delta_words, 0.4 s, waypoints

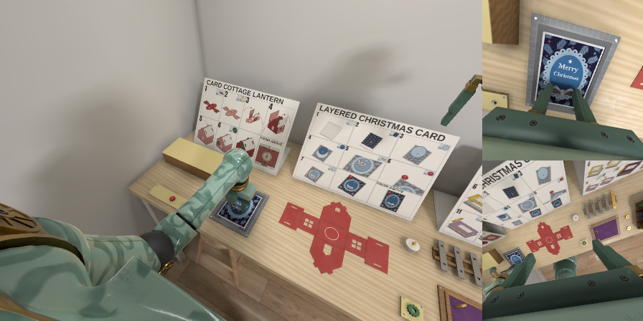R 462 242 315, 0 100 0, 79 0 -62, 110. L -13 622 389, -1 100 -1, 88 0 -48, 40. Base. Head 29 46. Camera 659, 0 72 70, 100 0 0

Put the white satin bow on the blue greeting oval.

R up 1 L right 1 down 10 near 1 tipaway 0 close 7 B500500500
